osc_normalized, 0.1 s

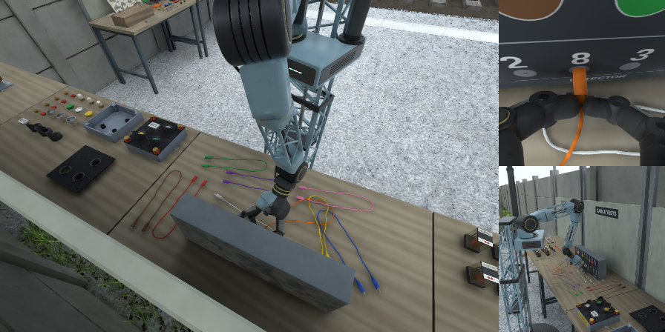R 542 336 51, 64 9 -77, 18 -98 3, 0, tips 0 -13 158, 30 109 169, 0 9 159, -30 107 171. Camera 779 549 855, -43 -46 -78, -70 71 -3

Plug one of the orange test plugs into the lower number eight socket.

[0.014, 0.003, -0.003, 0.000, 0.000, 0.000, 1.00, 0.000, 0.006, 0.000, 0.000, -0.016, 0.010, 0.000, 0.000, 0.000, 0.000, 0.000, 0.000]
